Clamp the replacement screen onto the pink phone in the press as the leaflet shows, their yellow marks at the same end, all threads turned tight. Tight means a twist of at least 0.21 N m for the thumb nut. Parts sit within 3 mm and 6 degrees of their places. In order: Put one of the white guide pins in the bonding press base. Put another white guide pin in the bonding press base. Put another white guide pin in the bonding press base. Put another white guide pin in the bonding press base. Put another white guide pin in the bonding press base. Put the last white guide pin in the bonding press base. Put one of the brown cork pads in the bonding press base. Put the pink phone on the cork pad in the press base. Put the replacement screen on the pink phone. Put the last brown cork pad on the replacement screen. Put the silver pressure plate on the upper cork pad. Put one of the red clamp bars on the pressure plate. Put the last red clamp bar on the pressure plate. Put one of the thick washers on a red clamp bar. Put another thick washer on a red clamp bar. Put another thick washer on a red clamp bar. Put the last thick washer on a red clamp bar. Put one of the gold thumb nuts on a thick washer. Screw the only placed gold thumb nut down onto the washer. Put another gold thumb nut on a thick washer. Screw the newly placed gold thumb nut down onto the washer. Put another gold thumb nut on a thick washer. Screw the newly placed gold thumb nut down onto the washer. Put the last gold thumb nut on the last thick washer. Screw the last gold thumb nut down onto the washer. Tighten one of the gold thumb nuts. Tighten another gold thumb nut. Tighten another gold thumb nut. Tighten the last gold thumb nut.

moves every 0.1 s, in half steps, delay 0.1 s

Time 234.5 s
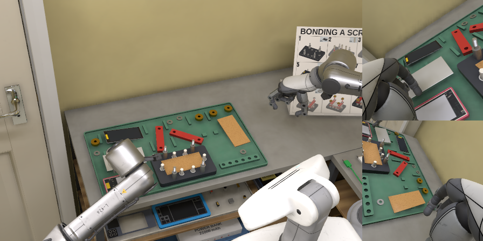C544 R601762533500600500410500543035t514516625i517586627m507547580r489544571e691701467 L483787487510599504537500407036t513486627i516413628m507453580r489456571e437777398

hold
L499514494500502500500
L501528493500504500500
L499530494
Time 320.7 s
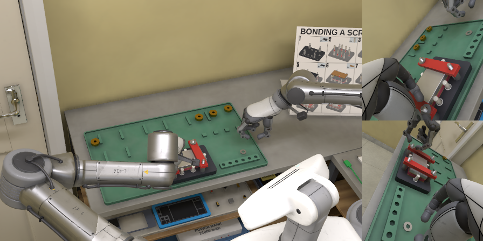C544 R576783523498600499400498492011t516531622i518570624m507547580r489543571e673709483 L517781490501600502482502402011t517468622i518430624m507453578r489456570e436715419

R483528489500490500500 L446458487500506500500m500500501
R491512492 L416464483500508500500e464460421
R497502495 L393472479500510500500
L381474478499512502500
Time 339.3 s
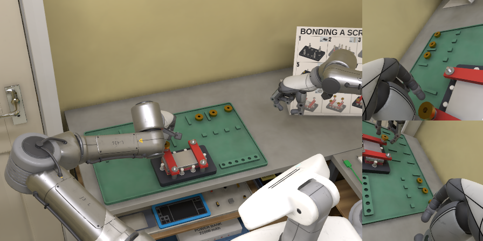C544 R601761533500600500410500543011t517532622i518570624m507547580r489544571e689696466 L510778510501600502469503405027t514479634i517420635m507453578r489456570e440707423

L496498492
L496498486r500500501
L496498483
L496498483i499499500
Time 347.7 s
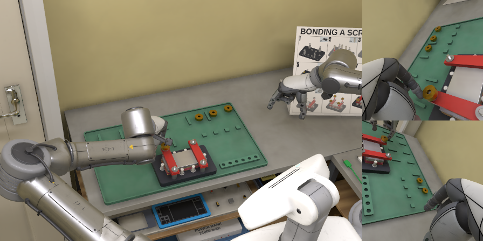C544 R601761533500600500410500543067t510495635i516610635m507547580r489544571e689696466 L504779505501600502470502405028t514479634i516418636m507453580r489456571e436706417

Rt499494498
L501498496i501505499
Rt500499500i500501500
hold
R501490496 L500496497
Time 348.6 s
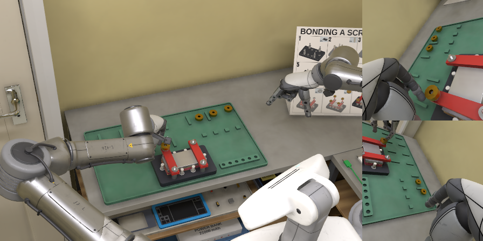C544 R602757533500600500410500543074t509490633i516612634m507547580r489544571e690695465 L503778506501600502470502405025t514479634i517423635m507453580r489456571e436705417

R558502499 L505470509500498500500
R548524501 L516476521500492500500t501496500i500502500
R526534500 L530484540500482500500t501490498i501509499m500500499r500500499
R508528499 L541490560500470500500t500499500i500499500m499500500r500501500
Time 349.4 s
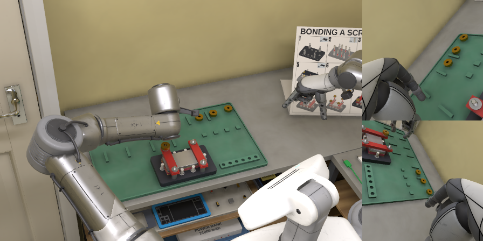C544 R615761534500600500410500543074t509490633i516612634m507547580r489544571e696697459 L515772525500600501498501400021t514475634i517423635m506453580r489457571e453702435

L569498595502452501500
L566504593503452500500e647528574
L563512588504452501500e657536561
L549528569503462503500
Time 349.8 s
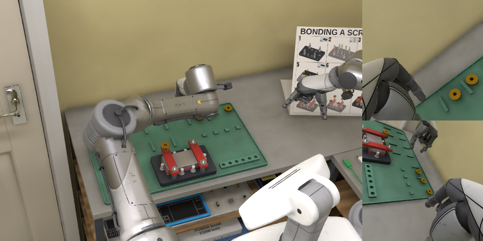C544 R615761534500600500410500543074t509490633i516612634m507547580r489544571e695697459 L532772549500600500538500407021t514475634i516423636m506453580r489456571e490708455

L529550537503480503500
L510558513
L497550503
L497532497
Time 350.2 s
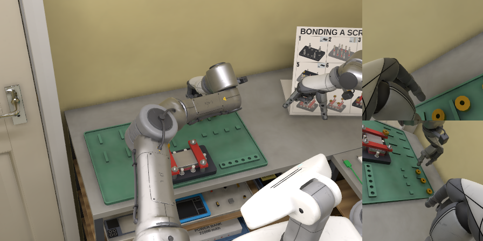C544 R615761534500600500410500543074t509490633i516612634m507547580r489544571e695697459 L538782557499600501550501413021t514475634i516423636m506453580r489456571e500716459

hold
hold
L498498496
hold
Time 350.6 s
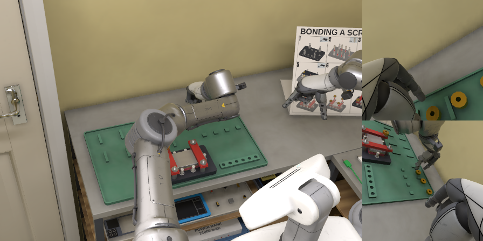C544 R615761534500600500410500543074t509490633i516612634m507547580r489544571e696697459 L538786557499600502550502413021t514475634i516423636m506453580r489456571e501719459

L497506497
L498520499
L500528500t501496500i500505500
L498528499t501494500i500506500e512522502
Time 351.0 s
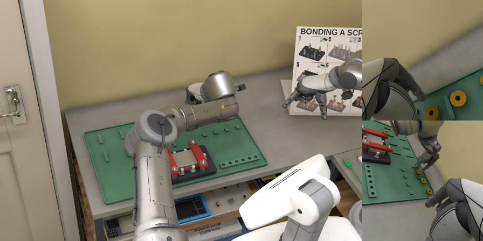C544 R615761534500600500410500543074t509490633i516612634m507547580r489544571e696697459 L537788557499600502550502413021t514475634i516423636m506453580r489456571e501721459

L498518496t501494500i500507500e512510502
Re495500506 L498508496t500495499i500506499e510508500
Lt501484496i502517495m501500497r500500498
Lt501483495i502517494r500500497
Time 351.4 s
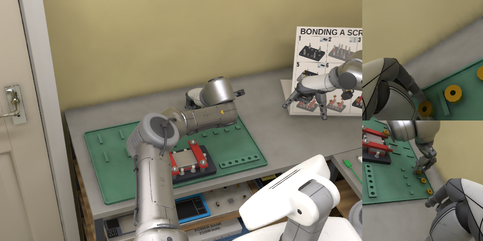C544 R615761534500600500410500543074t509490633i516612634m507547580r489544571e695697459 L537793557499600502550502413011t515469634i517430636m506453580r489456571e502723459

Lt501483495i502517495m500500496r500500497
Lt501484495i502515495m500500497r500500497
L500496497t501485496i502514496m500500497r500500497
L500494497t501487496i502513496m500500497r500500497
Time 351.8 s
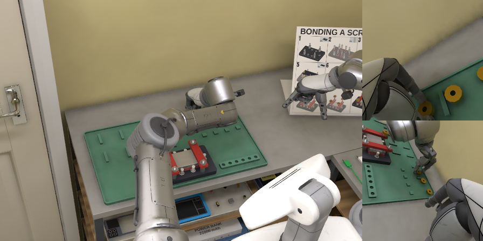C544 R615761534500600500410500543074t509490633i516612634m507547580r489544571e695697459 L537793557499600502550502413009t516468634i516431635m507453576r489456568e502723459

L498486496t501488497i502512497m500500497r500500497
L498476496t501489497i502510497m500500497r500499497
L498462496t500490497m500500497r500499497
L498444496t500491498i501509498m500500497r500499497
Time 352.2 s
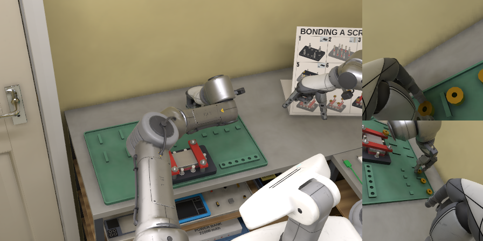C544 R615761534500600500410500543074t509490633i516612634m507547580r489544571e695697459 L537790557499600502550502413010t516468634i517431635m507453572r489455563e501720459

L497432485501496498500t500490498m500499497r500499498
L495428462500492500500t500488497i501512497e478446489
L489438434500486500500t500490497i501510497m500499499r500499499
L482464405500480500500t500493498i501508498
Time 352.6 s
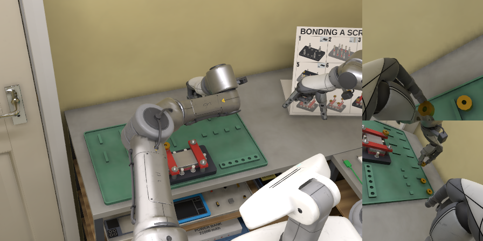C544 R615761534500600500410500543074t509490633i516612634m507547580r489544571e695697459 L537776552499600503553503415010t516468634i516431636m507452568r489454561e494709457

L479488390498476499500t500495499i501506499r500500501
L479498390497476500500t500495499i501505499m500500502e454472480
L483502401497478500500t500495499i501505499m500500503r500501502e467474483
L486504416497482500500t500496499i501504499m500501503r500501503
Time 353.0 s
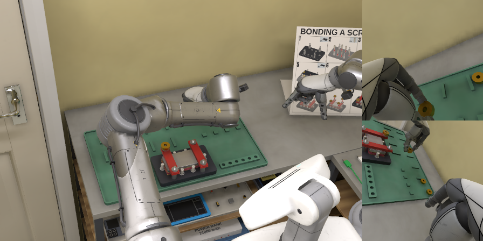C544 R615761534500600500410500543074t509490633i516612634m507547580r489544571e695697459 L533773530499600504567503425011t515469634i517430636m507452569r489454561e482702451

L489506434497486500500t500497499i500503499m500501503r500501503
L493512455496492499500t500498499i500502499m500501504r500501503
L495512475497496500500t500496499i500504499r500501503
L497506487t500492498i501508498r500500501
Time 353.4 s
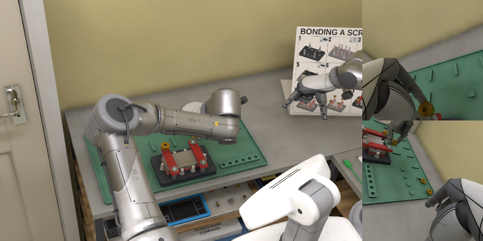C544 R615761534500600500410500543074t509490633i516612634m507547580r489544571e695697460 L531774519499600503573503431011t515469634i516430636m507453573r489455565e478701450

L499500494497498500500t501486497i502513497m500499499r500499499
Lt501481494i503518494m500500497r500499497
Lt501483495i503517495m500500497
Rt501505501i500497501 L500500497t501487497i502514496m500500497r500499497
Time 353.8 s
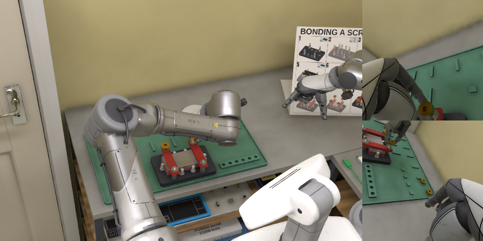C544 R615761534500600500410500543074t509490633i516612634m507547580r489544571e695697459 L531775517499600501573502432010t516468634i517431635m507453573r489455565e479701450

Rt501508501i500494501 L498502499t500488497i501512496m500499497
Rt502510500i500491501 L498506499t500489497i501511497r500499498
Rt502510500i500490500 L498506499t500491498i501509498m500499498
Rt502510500i500490500 L500504497t500492498i501508498
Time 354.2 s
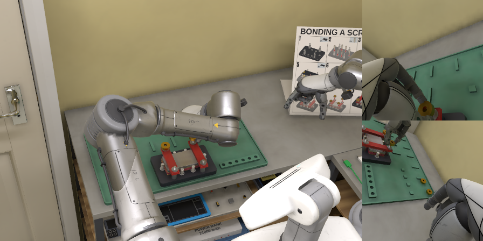C544 R615761534500600500410500543059t510500634i516603636m507547580r489544571e695697459 L531777518499600501573502432010t516468634i517431635m507452569r489454561e479702450

Rt502510500i500490500 L500504497t500493498i501507498
Rt502510500i500490500 L498504496t500495499i501505499m500500501
Rt502510500i500490500 L497504497t500496499i500504499m500500503r500501502
Rt502510500i500490500 L498502499t500494498i500506498
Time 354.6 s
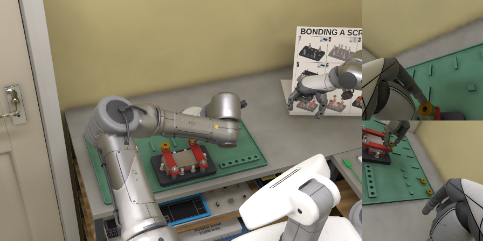C544 R615761534500600500410500543040t512513634i516590636m507547580r489544571e695697459 L531778518499600501573502432011t515469634i517430636m507452569r489454561e479703451

Rt502509500i500490500 Lt500494498
Rt501507500i500495500 Lt500492498i501507498
Rt500499500i500495500 Lt501487497i502512497
Rt500501500 Lt501480494i503519494m499500499r500500499
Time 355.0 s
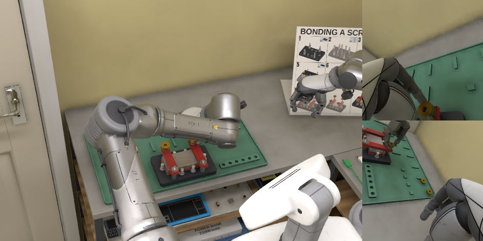C544 R615761534500600500410500543025t514523634i516580636m507547580r489544571e695697459 L531778518499600501573502432011t515469634i516431635m507452571r489455563e479703451

Rt500499500 Lt502477493i504522493r500499499
Rt500506499i500494499m500500498r500500498 L500498497500504500500t501479493i503520493m500500498r500499498
Rt500501500i500499500m499500500r499500500 L500498497500536500500t501481494i502518494e472498487
Rt500502500i500498500r500500501 L498498499500574500500t501484495i502515495
Ri500502500m500500501r500500501 L497498497501594498500t500486496i502513496m500500499e421504461
